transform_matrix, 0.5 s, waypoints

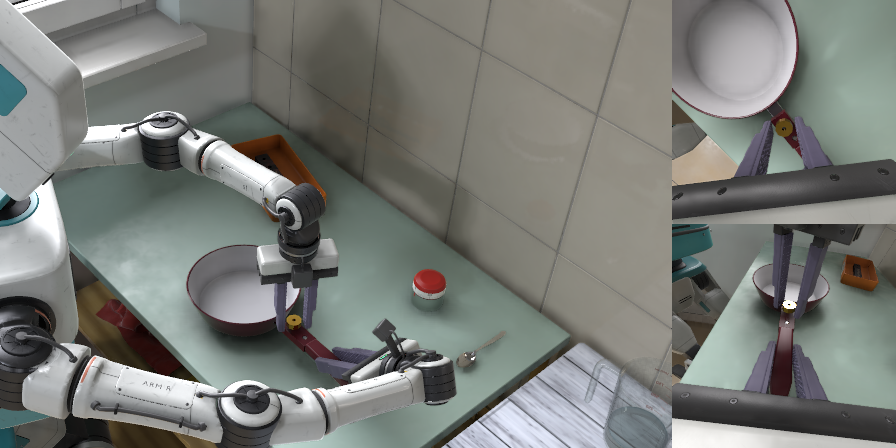R 541 -172 832, -30 77 -56, 94 35 -1, 27. L 506 -78 845, 0 0 -100, 99 -14 0, 36. Base. Camera 58 -1187 2093, 32 69 -65, 93 -36 7
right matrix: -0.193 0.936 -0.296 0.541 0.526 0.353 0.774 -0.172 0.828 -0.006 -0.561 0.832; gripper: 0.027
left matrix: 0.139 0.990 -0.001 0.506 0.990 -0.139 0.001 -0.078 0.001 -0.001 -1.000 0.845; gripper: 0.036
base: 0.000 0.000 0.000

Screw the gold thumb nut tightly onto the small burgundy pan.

right matrix: -0.184 0.941 -0.284 0.541 0.529 0.339 0.778 -0.172 0.828 -0.007 -0.560 0.831; gripper: 0.000
left matrix: -0.826 0.564 -0.003 0.506 0.564 0.826 0.000 -0.077 0.002 -0.002 -1.000 0.845
